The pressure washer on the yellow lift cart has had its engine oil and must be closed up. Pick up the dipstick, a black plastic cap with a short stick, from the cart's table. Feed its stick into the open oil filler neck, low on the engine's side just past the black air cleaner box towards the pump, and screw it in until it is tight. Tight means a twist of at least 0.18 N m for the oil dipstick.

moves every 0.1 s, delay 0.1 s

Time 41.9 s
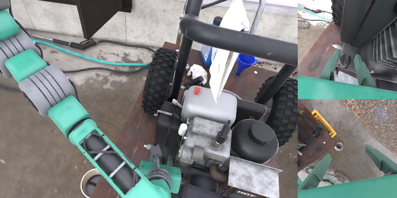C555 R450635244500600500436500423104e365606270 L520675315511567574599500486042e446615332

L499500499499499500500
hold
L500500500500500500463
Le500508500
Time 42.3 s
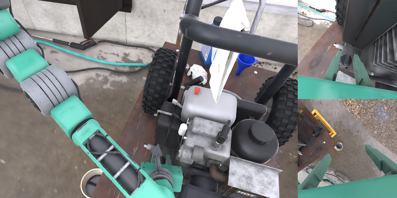C555 R449635245500600500436500423104e365605270 L519675315509567574599499489024e446615332

Le499508501
hold
hold
hold
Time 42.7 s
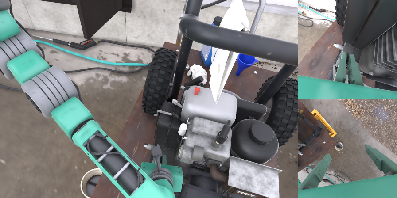C555 R450635245500600500436500423104e365606270 L519675315509567573599499488007e446617332

hold
L501500500500506500500
L502500500500513500500
L503500499500520500500
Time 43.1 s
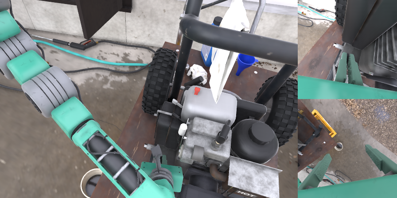C555 R450635244500600500436500423104e365606270 L520675315511567573599500486007e445617332

L504500499500524500500
L504500499501527500500
L504500498501528501500
L504500498501527501500
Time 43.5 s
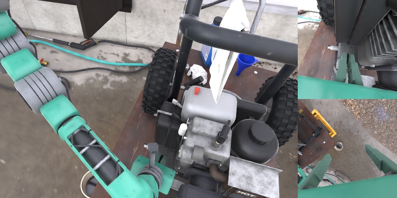C555 R449635245500600500436500423104e365606270 L521675314537567564587499451007e431629343

L503500497501527500500
L503501497500527500500
L503501497501527501500
L503501497501528501500
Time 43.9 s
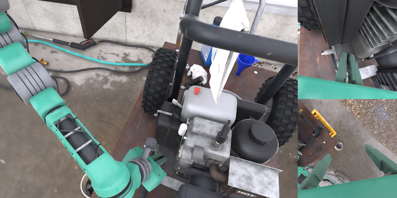C555 R449635245500600500436500423104e365606270 L523675313559567545562499421007e419635354

L502501496501528500500
L502501496500528500500
L502501496501527501500
L501501496501527500500
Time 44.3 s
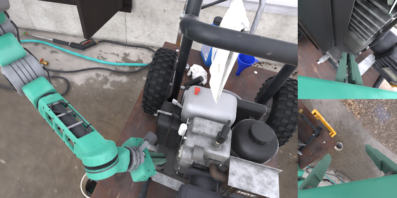C555 R449635245500600500436500423104e365606270 L523675311572567519526499404007e409638366

L501501496501526500500
L500500497501521500500
L500500498501516500535
L500500499
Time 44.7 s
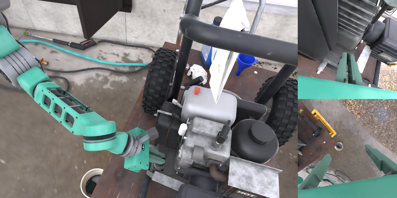C555 R449635245500600500436500423104e365606270 L523675310574567495493499400007e402639372

L500500499500503500500
hold
hold
hold
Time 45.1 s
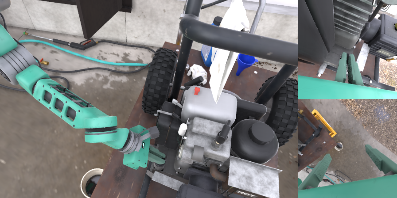C555 R449635245500600500436500423104e365606270 L523675310574567491488499401014e402639373

hold
hold
hold
hold
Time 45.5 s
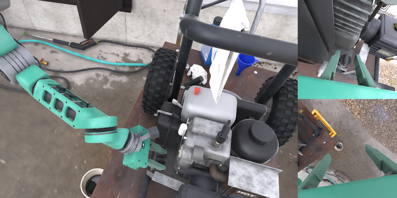C555 R449635245500600500436500423104e365606270 L523675310574567491488499401042e402639373

L500500501500499500500
L500500502500493500500
L500500502500486500500
L500500503500476500500
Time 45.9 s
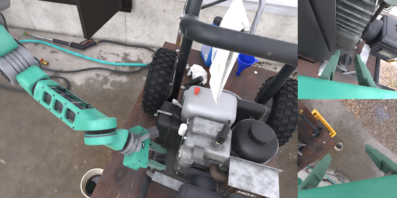C555 R449635245500600500436500423104e365606270 L523675310574567498498499400042e404639371

L500499504501469500500
L500498505501464500500
L499498505500461500500
L497499506500460500500
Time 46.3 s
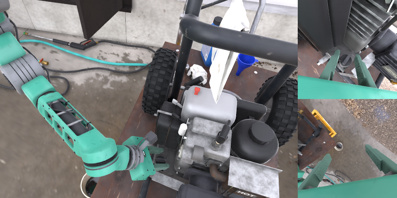C555 R449635245500600500436500423104e365606270 L523675312567567533544500410042e415637359

L496499505500460500500
L495500504500461500500
L495500503500461500500
L494500503500463501500
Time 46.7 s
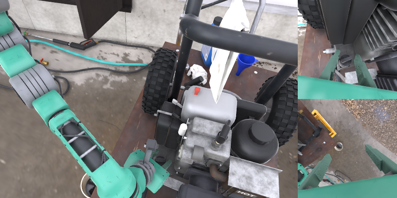C555 R449635244500600500436500423104e365606270 L521675314539567563585499447042e431628342

L495499502500466501500
L496500501500473500500
L497500500500481500460
L497500500499489500460
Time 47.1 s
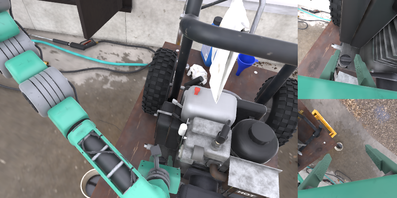C555 R450635244500600500436500423104e365606270 L520675315512566574599500484042e444617332

L498500500499495500460
hold
L500501500500500500460
hold
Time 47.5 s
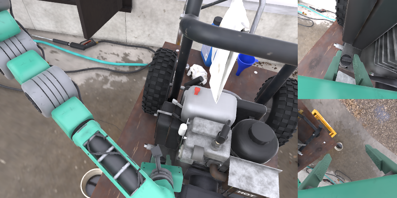C555 R449635245500600500436500423104e365606270 L519675315509567574599499489030e446616332

hold
hold
hold
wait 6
L501499499500506500500
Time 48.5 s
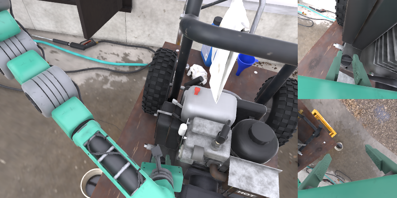C555 R449635245500600500436500423104e365606270 L519675315509567574599499489029e446616332

L502500498500513500500
L503500498500520500500
L504500498500525501500
L504500497500527500500
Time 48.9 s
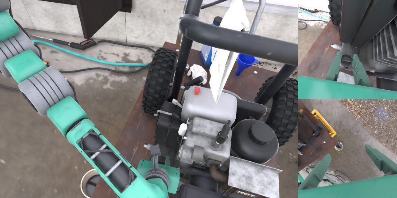C555 R449635245500600500436500423104e365606270 L520675315523567570595499469029e437623337

L504500497500528500500
L504500497500527501500
L504500496500527501500
L503500496500527500500
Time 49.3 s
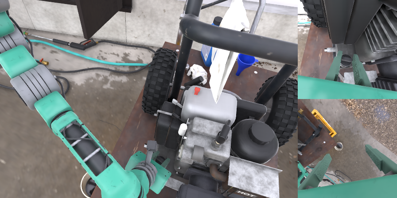C555 R449635245500600500436500423104e365606270 L522675314549567556576499435029e425632348

L503500496500528500500
L503500496501527501500
L502500495501527500500
L502500495500527500500
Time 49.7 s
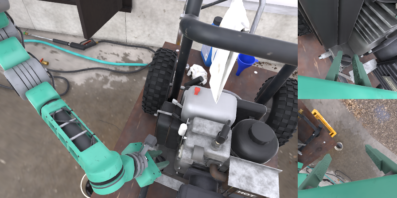C555 R449635245500600500436500423104e365606270 L523676312566567533545499411029e414637360

L501500495501527501500
L501500495501527500500
L500500495500526500500
L500500496501521500500
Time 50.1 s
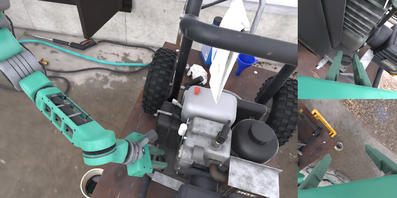C555 R449635245500600500436500423104e365606270 L524676311574567505507499400029e405638370

L500500497501515500513
L500499498500508500500
hold
hold
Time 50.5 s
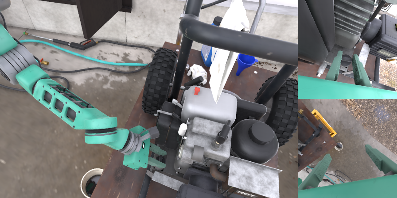C555 R449635245500600500436500423104e365606270 L524676310574567491489499401029e402638373

L500499499501500500500
hold
hold
hold
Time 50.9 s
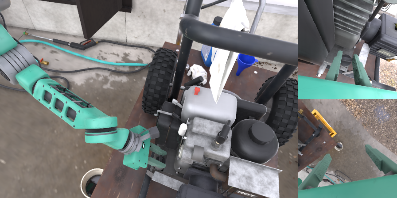C555 R449635245500600500436500423104e365606270 L524675309574567491488500401035e402638373

hold
hold
L500501501500499500500
L500501501500493500500
